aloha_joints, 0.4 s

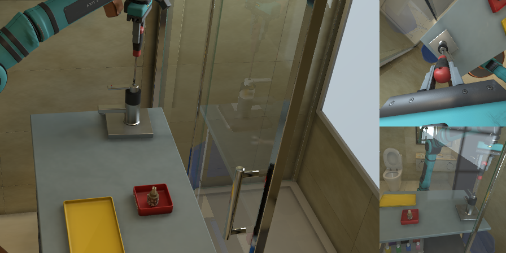R joints -38 13 59 0 108 -129, 607 420 1193, 0 0 -100, -23 -97 0, 31. Base. Camera 644 -1308 2104, 7 81 -58, 99 -2 11
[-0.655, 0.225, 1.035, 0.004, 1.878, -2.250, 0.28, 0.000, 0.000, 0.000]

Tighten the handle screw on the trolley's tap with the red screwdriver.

[-0.657, 0.223, 1.054, -0.002, 1.870, -2.354, 0.20, 0.000, 0.000, 0.000]
